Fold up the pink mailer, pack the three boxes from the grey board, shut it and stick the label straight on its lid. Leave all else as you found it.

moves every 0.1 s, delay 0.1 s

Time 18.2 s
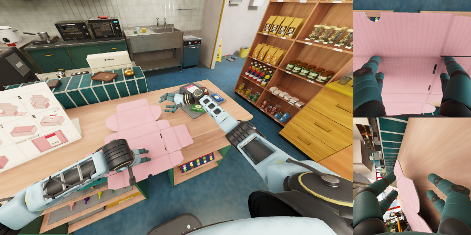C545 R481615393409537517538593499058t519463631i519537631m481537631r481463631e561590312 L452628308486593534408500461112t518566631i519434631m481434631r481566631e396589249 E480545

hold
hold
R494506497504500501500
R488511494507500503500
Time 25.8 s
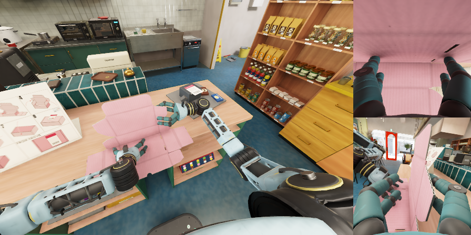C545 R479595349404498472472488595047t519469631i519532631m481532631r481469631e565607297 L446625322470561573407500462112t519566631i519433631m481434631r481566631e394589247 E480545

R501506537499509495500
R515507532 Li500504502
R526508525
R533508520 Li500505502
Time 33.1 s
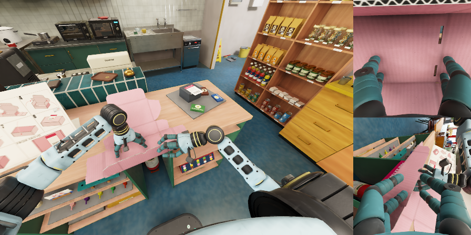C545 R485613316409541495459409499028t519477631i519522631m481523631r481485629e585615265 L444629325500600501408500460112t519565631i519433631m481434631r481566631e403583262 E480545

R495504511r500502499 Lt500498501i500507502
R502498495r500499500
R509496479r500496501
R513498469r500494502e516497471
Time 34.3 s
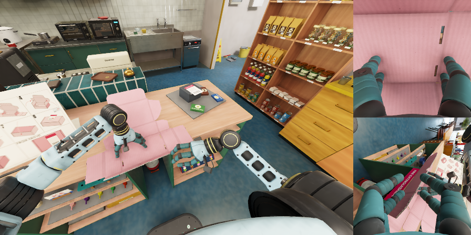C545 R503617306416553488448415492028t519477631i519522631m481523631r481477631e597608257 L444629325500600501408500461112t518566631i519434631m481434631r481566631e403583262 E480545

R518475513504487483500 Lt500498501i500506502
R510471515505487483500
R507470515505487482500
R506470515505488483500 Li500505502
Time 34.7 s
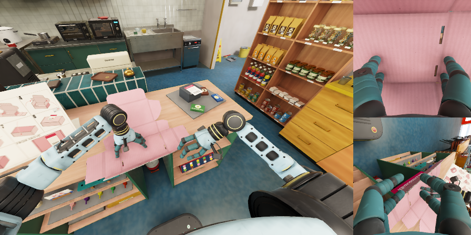C545 R509609310429568480435426480028t519477631i519522631m481523631r481477631e601601272 L444629325500600501408500461112t519566631i519434631m481434631r481566631e403583262 E480545

R505475512504490485500
R503483507
Lr500496501
hold
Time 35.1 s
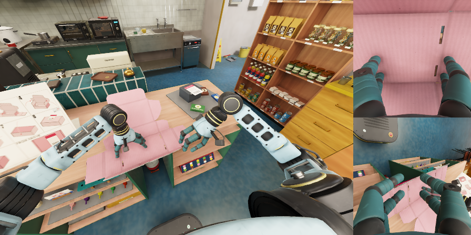C545 R511602313442578476428438470028t519477631i519522631m481523631r481477631e599594287 L445629325500600500408500461112t519566631i519434631m481434631r481566631e403583261 E480545

R500499500 Lt500498500m500501500
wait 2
Rt500498501i500503501m500502501r500498501
Rt500487503i500513503m500513503r500488503
Rt500472503i500528503m500528503r500472503
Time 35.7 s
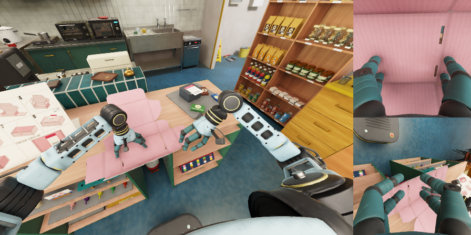C545 R511602314443579476427438470029t519477631i519523631m481523631r481477631e599594289 L444629325500600501408500461112t519566631i519434631m481434631r481566631e403583261 E480545

Rt500464500i500536500m500537500r500464500
Rt500473497i500532497m500532497r500468497 Lt500499501i500505503m500501501
Rt500483496 Lr500497502
hold
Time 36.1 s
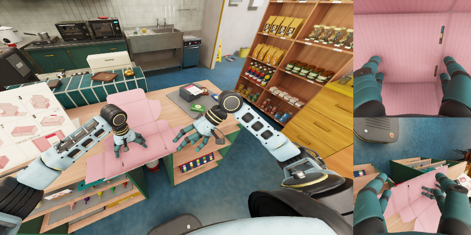C545 R511602314443579476427438470104t519439632i519560633m481560633r481440633e599594288 L444629325500600501408500461112t519566631i519434631m481434631r481566631e403583261 E480545

hold
Rt500499500
R492500498503501497500t500512500i500489500m500488500r500512500 L499503497499500500500i500505501
R480501495507503492500r500512500 L499497497499498500500r500496501
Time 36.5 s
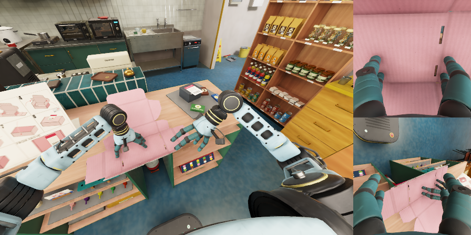C545 R511602314443579477427439470110t519437631i519563632m481563631r481437632e598594289 L444629325500600500408500461112t519566631i519434632m481434631r481566631e403583261 E480545

R469502492511504488500t500511500i500489500m500489500r500511500 L496495501499497500500
R462503490513505486500t500502501i500496501m500496501r500504501 L493495509i500505501
R459503489514506485500t500511501i500483501m500483501r500517501 L491496517500501500500r500499500
R459502489514507485500t500503500i500496500m500496500r500504500e451492540 L492497522501505500500t500501499i500498499m500500499r500502499
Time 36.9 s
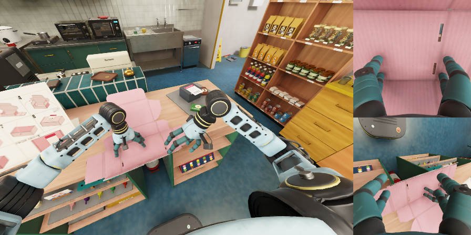C545 R502603311453587487419452467090t519447632i519553632m481553632r481447632e592594295 L443628326500600499409500458110t519565632i519438633m481435632r481563632e403582261 E480545

R459502489515507485500t500511500i500484500m500484500r500516500e448482542 L494498523501509500500i500496499r500503499
R459503489515506484500t500496499i500506499m500506499r500494499e447474542 L495499523501512500500i500495498
R459504489515506484500i500507499m500507499r500493499e441469538 L496499521501511500500i500497499m500499500
R460504489515506484500e436466532 L497499517500509500500
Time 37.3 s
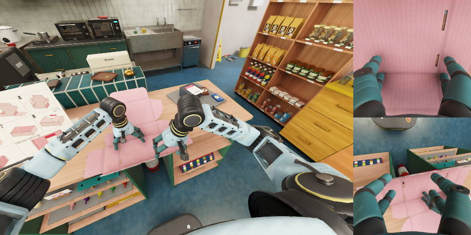C545 R488605308471596507409475468080t519451632i519547632m481547632r481453632e571587311 L441627335500600500405500469112t519566631i519435631m481435631r481566631e407579266 E480545

R460504489514506484500e434462526 L498499509
R460504489514506485500i500502499e432459519 L500499500
R467504491512505487500e443463512 L502500492
R479502494 L503501487
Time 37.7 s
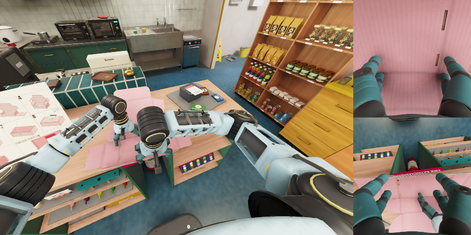C545 R477606306487597521404494471086t519449631i519551631m481551631r481449632e554579318 L441627337500600499404500473112t519566631i519434631m481434631r481566631e409578268 E480545

L503504487
R498500498502501499500 L504508491
L503509495
L502507497
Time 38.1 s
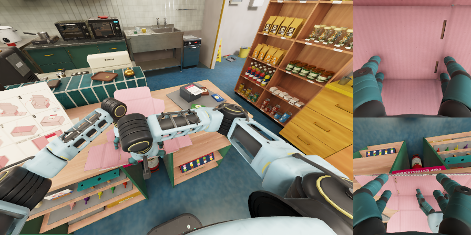C545 R473607305493596527404500473087t519449631i519552631m481551631r481449632e545573319 L442628334500600500404500473112t519566631i519434631m481434631r481566631e407579266 E480545

L501506497500500500500t500500501
hold
Lt500499501
hold
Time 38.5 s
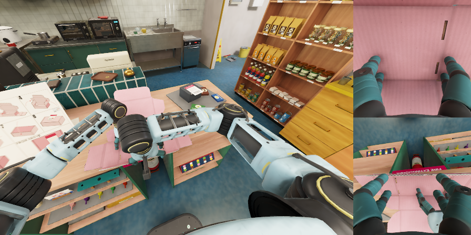C545 R473607305493596527404501473087t519449631i519552631m481551631r481449632e545573319 L442629334500600500404500473112t518567631i519434631m481434631r481567631e407580266 E480545

hold
R498508499e503497502
R496517498e501494502
R496521499e502490503 Lt500498500m500501500
R497521500e502489503
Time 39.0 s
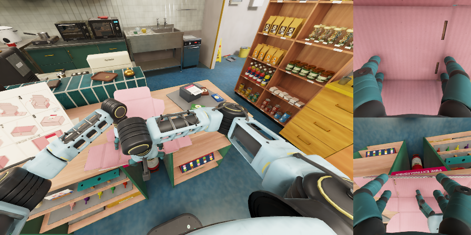C545 R472610305493596527404501473087t519449631i519552631m481551631r481449632e545572320 L442629334500600500404500473112t518567631i519434631m481434631r481567631e407580266 E480545

R498520502e505493503 Lr500498500
R499519503 Lr500498501
R500519503 Lm500501501
R499517504499500500500 Lt501498501
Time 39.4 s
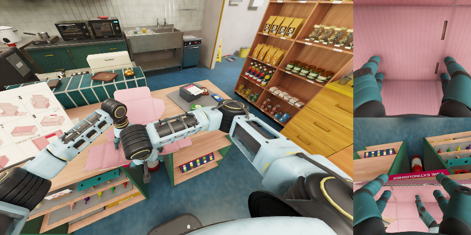C545 R472616306493596527404501474087t519449631i519552631m481551631r481449632e545569320 L442629334500600500404500473112t518566630i519433631m481433631r481566631e407580266 E480545

R498511509495500499500
R496505515490500498500 Li500501501
R495500519486500497500
R494498522484500497500 Lm500502501
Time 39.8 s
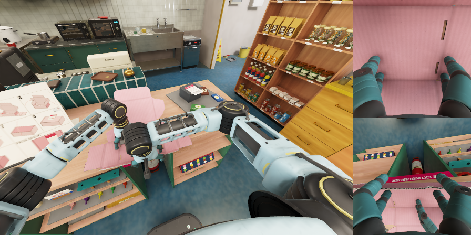C545 R471620309495598521404501474087t519449631i519552631m481551631r481449632e546571320 L442629334500600500404500473112t519566631i519433631m481433631r481566631e407580266 E480545

R494498523484500496500
R494499522485500496500 Lt500498502
R496507516489500497500
R498515509
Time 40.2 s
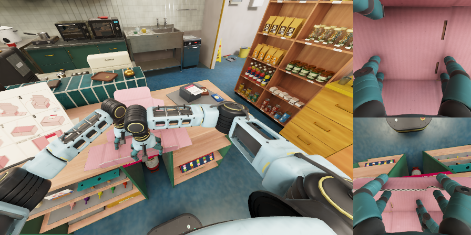C545 R469620315499600503404500473087t519449631i519552631m481551631r481449632e545571320 L442629334500600500404500473112t519566631i519434631m481434631r481566631e407580266 E480545

R499520504 Lt500498501i500501500r500498501
R500520501498500500500
R500516501498500500500 Lt500498500m500502500
R500513500497500499500t500499500i500499501
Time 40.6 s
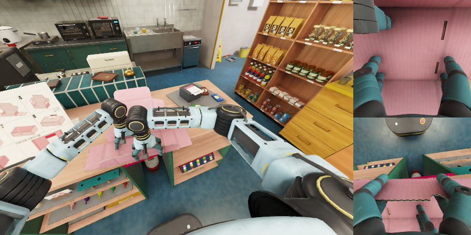C545 R469625317500600499404500473087t519449631i519552631m481551631r481449632e545573319 L442629334500600500404500473112t519566632i519434631m481434631r481566631e407580266 E480545

R500512500497500499500
R500511500497500499500
R500508500i500499500
Rm500501500 Li500502500m500502501r500497500
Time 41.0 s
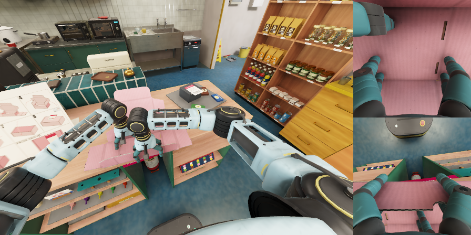C545 R468628317501600496404500473087t519448631i519551632m481551631r481449631e544575319 L442629334500600500404500473112t518566631i519434631m481434631r481566631e407580266 E480545

hold
Rt500501500 Li500502501
Lt501497501
Rm500502500
L500502498r500498502
Ri500501499 L500488494
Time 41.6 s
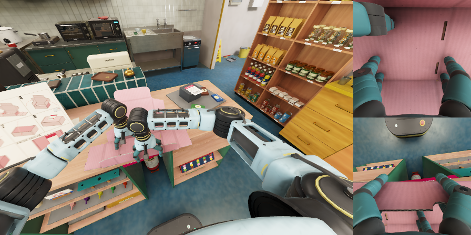C545 R468628317501600497404500473086t519448631i519551631m481551631r481448631e544575319 L441629334500600500404500473112t518566631i519434631m481434631r481566630e407580267 E480545

L496471489m500502502
Rm500503500 L483460482501500497500t500499500m500501501
Ri500501500 L468458475501500494500t500502500i500499500m500499500r500501500
L457461470502500492500t499502499m500499499r500502499
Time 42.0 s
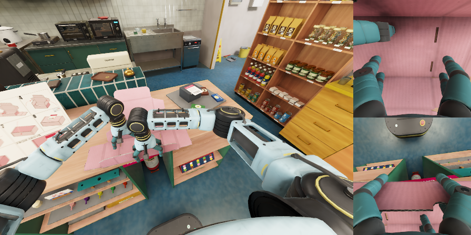C545 R468628317501600497404500473086t519449631i519551631m481551631r481448631e544575319 L440622331501600501404501473112t519564632i519435632m481435632r481564632e404578265 E480545

L450465467502500491500e458489459
L448477462502501491500e458491451
Rm500503501 L446489458501501491500
L446498455501500492500
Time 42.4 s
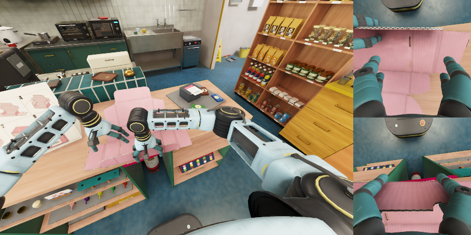C545 R468628317501600497404500473087t519449631i519552631m481551631r481448631e544575319 L426611321510599504404510473112t518565631i519434631m481434631r481566631e390576252 E480545

L448503454501500492500
L462509454501500494500
Rm500504500 L477515457
L490524469
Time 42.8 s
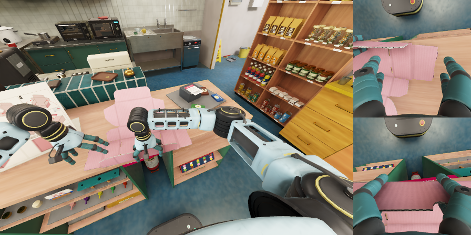C545 R468628317500600497404499473087t519448631i519552631m481550631r481448631e545575319 L410612305519598506406520474112t518566631i519434631m481434631r481566631e379573228 E480545

Rm500505500 L496531484
Rr500501501 L497529503
L496522517
L498512527
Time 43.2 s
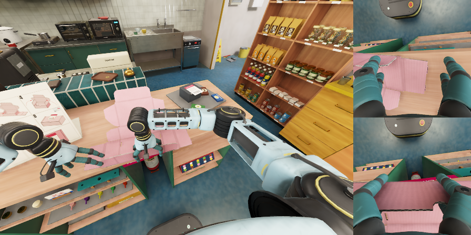C545 R468628318500600497404499473087t519449631i519552631m481550631r481448631e544575320 L408619300520598506406521474112t518566631i519434631m481434631r481566631e378574224 E480545

Rm500506500 L502505532
L509501533
L516500531
Ri500500501m500506499 L523500526i500500499
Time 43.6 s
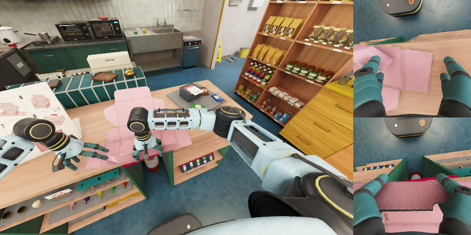C545 R468628318500600497404499473087t519449631i519552631m481550632r481448631e545575319 L408622309520598505406521474112t518566631i519434632m481434631r481566631e381578232 E480545

L529500520i500499499
L533500512
R501508500498500499500m500507499 L534500505
Ri500499500 L531500498i500497498
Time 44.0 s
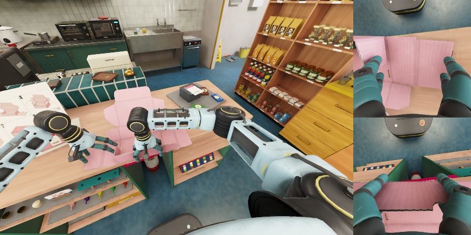C545 R468628317501600497404500473087t519449631i519552632m481551631r481448631e544575319 L416622316520598505406520474112t518566631i519436632m481434631r481566631e385580240 E480545

Rr500501501 L525500494i500496498
L519500491
Ri500499499 L512500492i500496499
Rm500504499 L495498501i500496499
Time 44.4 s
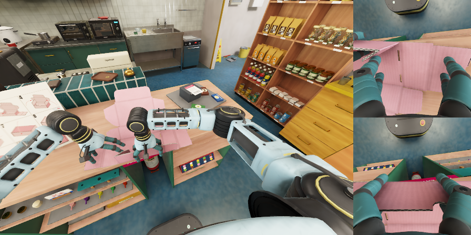C545 R468628317501600497404500473087t519449631i519551632m481553631r481448631e544575319 L424622314519598506406520474112t518566631i519435631m481434631r481566631e387581241 E480545

L478493510
Rm500503500 L469480511
Ri500501500 L470470507500500498500t500494500i500507501m500506500r500494500
Rm500502500r500501500 L478471509503498493500t500487500i500514501m500512500r500488500
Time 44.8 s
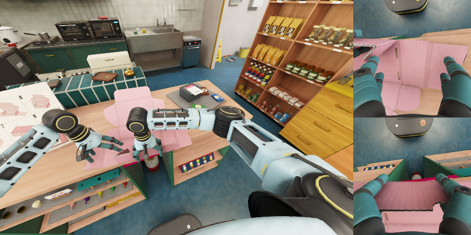C545 R468628317501600497404501473086t519449631i519550631m481554631r481449631e544575319 L420620316520598506406521474112t518566631i519432630m481434631r481566631e386580242 E480545

L485480514505495486500t500488500i500513501m500512500r500489500e496493496
Ri500501500m500501500 L490489520507493481500t500495500i500511500m500509500r500490500
L492493523508492478500t500497500i500504500m500504500r500497500
Ri500501500m500500501r500501501 L492495524509492477500t500499500i500500499m500499500
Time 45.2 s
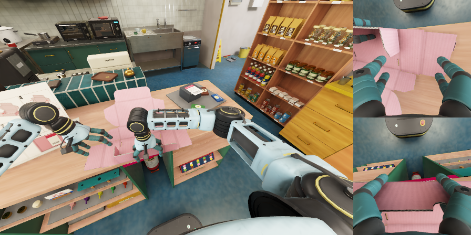C545 R468628317501600497404500473087t519449631i519551631m481554631r481448631e544575319 L414613320531594510410533472091t518553631i519446632m481447631r481554632e385578241 E480545

R501507500 L493496524509492477500t500493501i500506501m500508501r500493501
L493498526509492477500t500499500i500502500m500502500r500498500
Rm500499500 L492500529509492478500t500495501i500509501m500509501r500492501
L489507538509495478500t500502499i500499499m500498499r500501499
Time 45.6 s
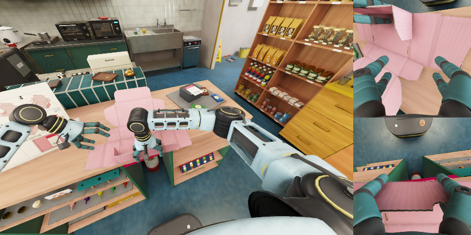C545 R468628317501600497404500473087t519449631i519552631m481553631r481448631e544575319 L412611328553582522424557469083t518549632i519450632m481451632r481550632e386580241 E480545

L487514546510497479500r500502499
Rm500499501 L487520552511497481500
L488522551511495483500t500501500i500498500
Rm500498501r500502501 L493517537509495489500
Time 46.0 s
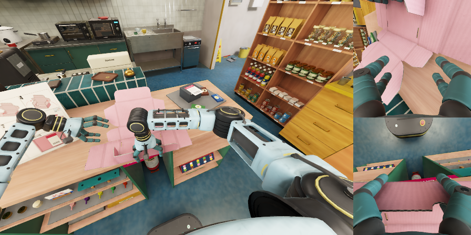C545 R468628317501600497404500473087t519449631i519552631m481553630r481448631e544575319 L408614341570564533442577473085t518551631i519450631m481450631r481550631e393583250 E480545

Rm500498501 L498511521
Rr500503502 L500505509
Rm500497501
L500500501500500500500
